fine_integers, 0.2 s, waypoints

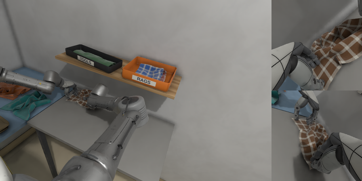R 721 139 34, 1 4 -100, 69 72 3, 0, tips 17 44 134, 25 55 136, 6 56 137, -11 51 132. L 746 346 17, 4 -1 -100, -99 16 -4, 42, tips 14 -22 134, 25 -80 135, 6 -80 135, -12 -81 131. Base. Camera 62 -352 752, 78 25 -57, 38 -91 13
72104,13883,3400,-11672,-29116,-583,0,1735,4352,13441,2544,5542,13600,602,5636,13661,-1135,5150,13174,74557,34596,1735,-20253,23709,-443,4187,1384,-2176,13405,2495,-7986,13541,649,-7979,13521,-1168,-8055,13119,0,0,0

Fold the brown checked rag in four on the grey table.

72168,13911,3331,-11835,-29114,-449,0,2010,6571,12541,2189,4172,13022,568,4737,13230,-1135,5135,13170,74551,34608,2308,-19682,24142,-522,4293,1366,-2166,13407,2499,-8004,13544,646,-7957,13525,-1165,-8060,13115,2,44,7
